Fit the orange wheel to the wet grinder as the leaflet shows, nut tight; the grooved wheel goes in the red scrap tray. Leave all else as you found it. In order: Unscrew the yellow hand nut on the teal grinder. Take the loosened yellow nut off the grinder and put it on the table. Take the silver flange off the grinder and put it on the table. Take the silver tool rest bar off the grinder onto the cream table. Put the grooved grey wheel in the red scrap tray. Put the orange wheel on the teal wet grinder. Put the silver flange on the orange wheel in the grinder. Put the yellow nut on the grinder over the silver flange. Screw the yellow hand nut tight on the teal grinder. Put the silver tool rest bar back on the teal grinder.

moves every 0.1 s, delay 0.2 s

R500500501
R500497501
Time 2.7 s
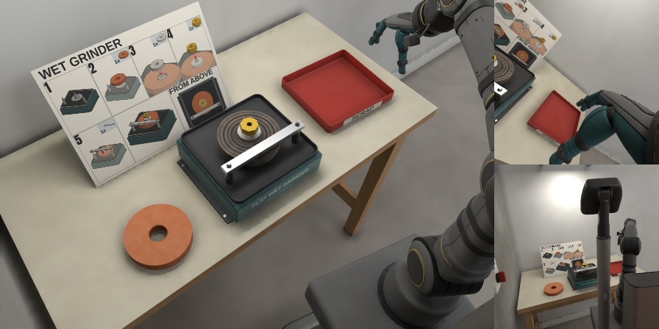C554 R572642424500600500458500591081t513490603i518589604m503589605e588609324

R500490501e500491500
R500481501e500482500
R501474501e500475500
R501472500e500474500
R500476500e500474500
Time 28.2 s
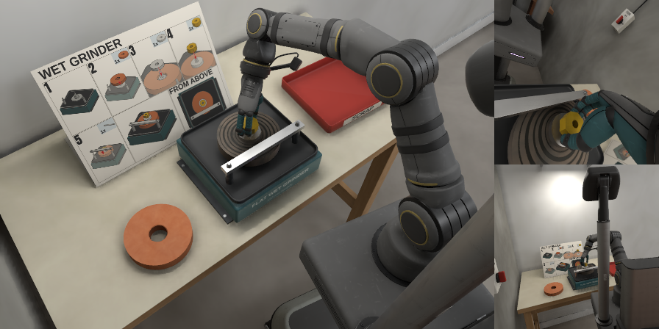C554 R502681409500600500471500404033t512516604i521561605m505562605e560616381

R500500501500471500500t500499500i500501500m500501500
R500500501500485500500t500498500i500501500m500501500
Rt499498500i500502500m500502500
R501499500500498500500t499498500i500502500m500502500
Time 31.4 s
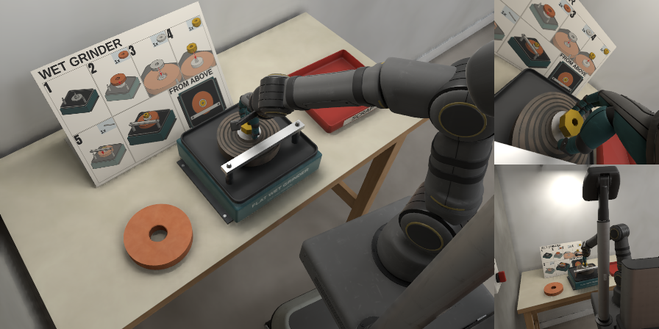C554 R502681409500600499476501597050t512508604i520571606m505570605e572599350

R500500500501567499500
R501500500500567499500t500504500i500497500m500497500
R501501500500567499500t500509500i500492500m500491500
R501500500500564499500t500501500i500498500m500497500
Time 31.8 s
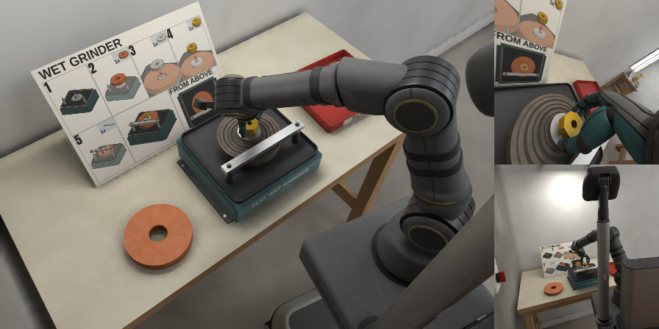C554 R502681409499600500552500585050t512508604i520571606m505570605e558604356

R500500499499550499500t501512498i500495499m500495499
R500499500499534500500t503526494i499490498m500491497
R501499500499518500500t504539485i498481495m499482493
R502499501500503500500t504537485i498480495m499482494
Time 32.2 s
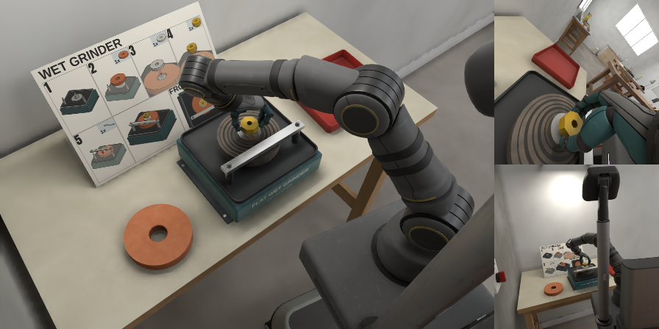C554 R502681409500600501596500527039t512513604i520565605m505565605e545615363

R502499501500478500500t505538483i498478494m499480493
R502499500500455501500t505538484i498480495
R502499500500439500500t504536485i498482495m501483494
R502499501500433500500t502532487i498485496m501485495
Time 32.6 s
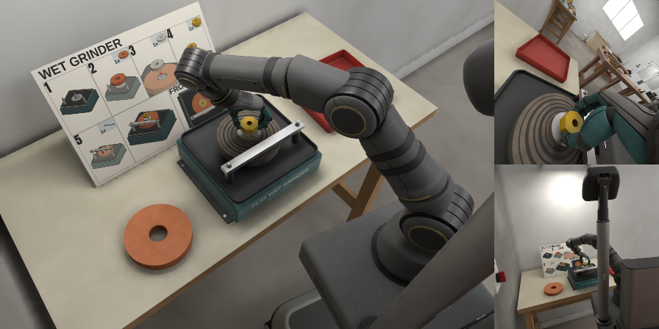C554 R501681409500600500598500519032t513518604i520562605m504562604e543617364

R502499501500432500500t500527491i499488498m501489497
R502499501500432500500t500522494i499490499m500491498
R502500501500432500500t500519495i499492499m500492498
R502500501500432500500t499518496i498493498m500493498
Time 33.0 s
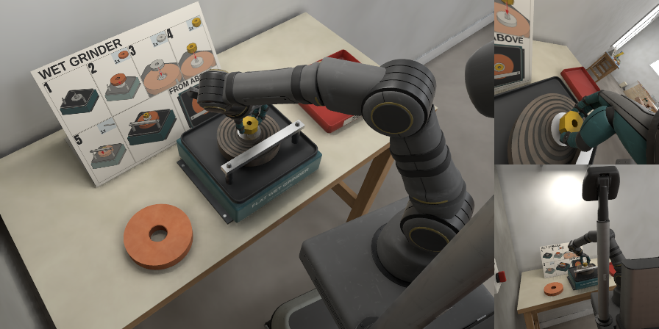C554 R502681409499600500560500580032t514517604i520562605m505561604e555606357

R501500501500435500500t499516497i499494499m501494499
R501500500500439500500t499517496
R502500500500447500500t499521494i499491498m501492497
R501500501501455501500t500524493i498488498m500489497
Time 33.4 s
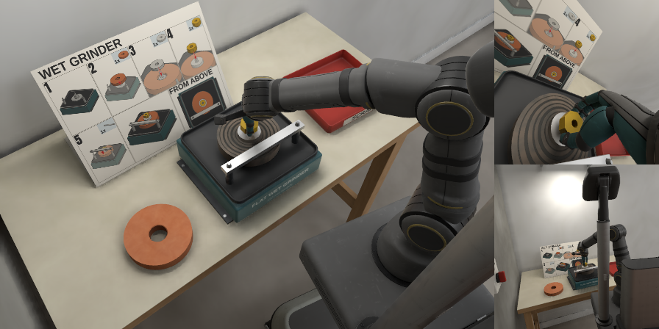C554 R502681409500600499485501599033t513516604i520563605m505562605e570599350

R501500501501461501500t500525492i498487497m500487496
R501500501501464501500t501529490i498485496m500485495
R501500501500463500500
R501500502500462500500t501528491
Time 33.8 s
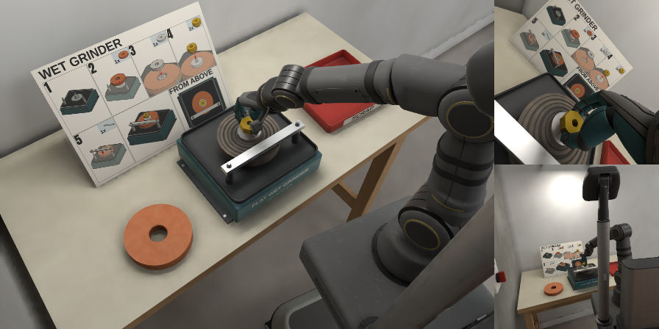C554 R502681408500600499434501575033t513518604i520563605m505563605e576598348

R501500501500460501500t501526491i498486497m499486496
R501500501500455502500
R500500501500447502500t501524492i498488497m500488496
R500500501501439502500t501523493i498488498
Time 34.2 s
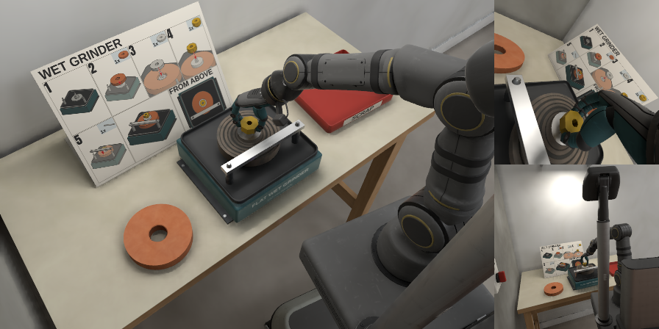C554 R502681409501600499408502540032t513518604i521563605m505563605e575598351

R500500501501434501500m501488497
R500500501500433501500i498489498
R500500501500432501500
R500500501500432501500t501522494m500490497
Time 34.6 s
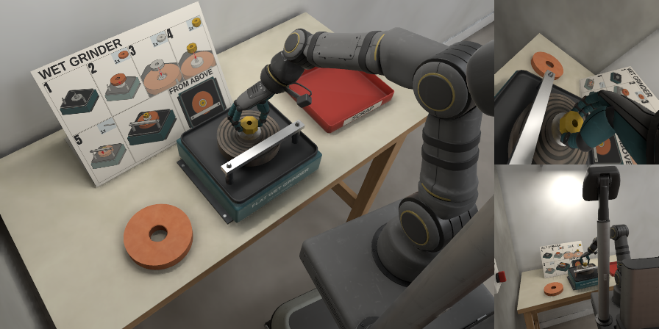C554 R502681409500600500404500474033t513517604i520562605m505562605e571602363

R500500500500432500500i498490498
R500500500500433500500t500521494
R500500500500433500500i499491498m500491497
R500500500500440500500t500512498i499495499m500495499
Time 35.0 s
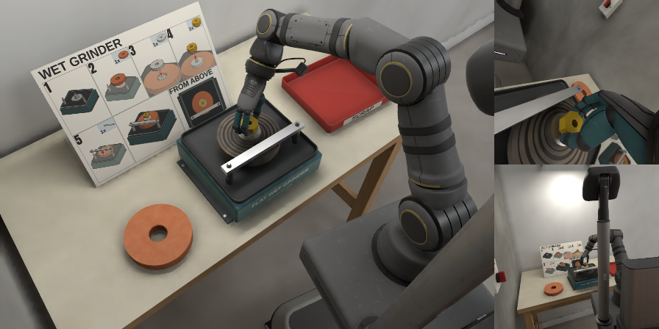C554 R502681409500600500453500412033t513517604i520562605m506562605e563613378

R500500500500454500500t500501500i500499500m500499500
R501500500500470500500t500499500i500501500m500501500
Rt500499500i500501500m500502500
Rt499499500i500502500m500502500
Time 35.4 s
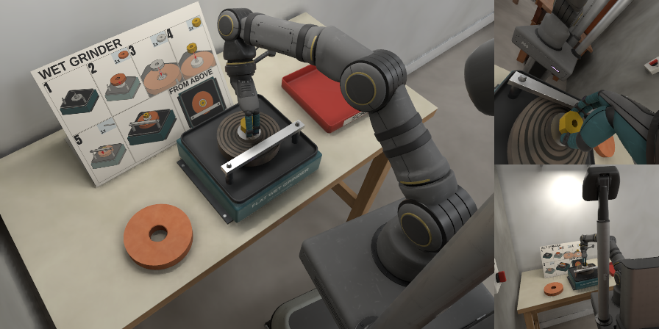C554 R502681409500600500522500402034t513516604i520563605m505563605e552624384

R500500500500498500500t499498500i500503500m500502500
Rt499491500i500508500m500507500
Ri500505500m500506500
Rt500495500m500504500
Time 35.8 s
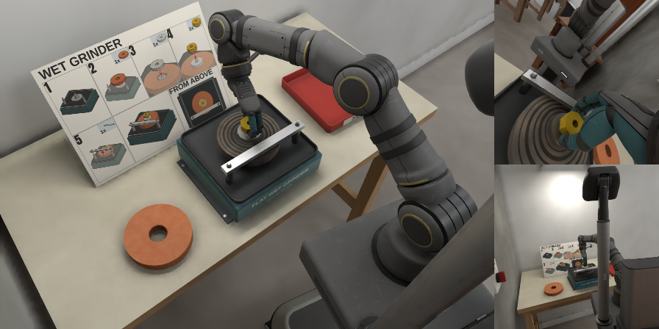C554 R502681409500600500534500406039t513514605i520565605m505565605e550626384

Rt500499500
R501499500500510500500t500501500
R501500500500531500500
R501500500500551500500e525474493
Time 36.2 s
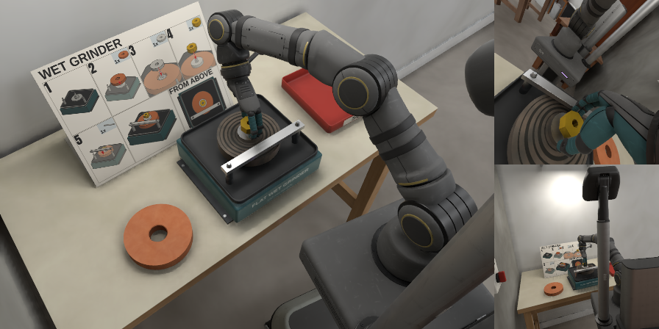C554 R502681409500600500535500406051t513507605i520570605m505571605e550626384

R501499501500563500500
R501498501500567500500
R501499501500568500500
R501499501500568501500
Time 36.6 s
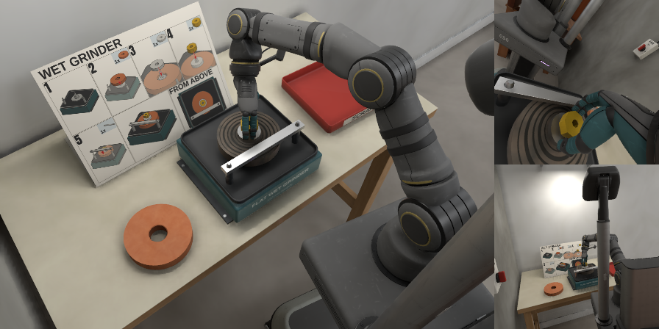C554 R502681409500600500487500401050t512507605i520570605m505571605e557619382

R501499501500568501500
R502499501500568501500
R502499501500568500500
R502500501500565500500
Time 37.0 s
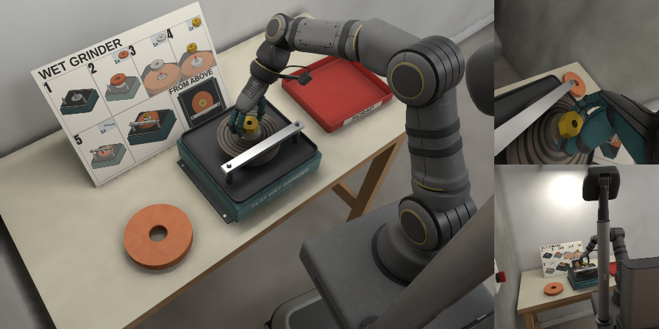C554 R502681409500600500419501441050t513507605i520570605m505571605e568606371

R501500501500559500500
R501500501500554500500
R501499501501547500500
R500499500501540501500
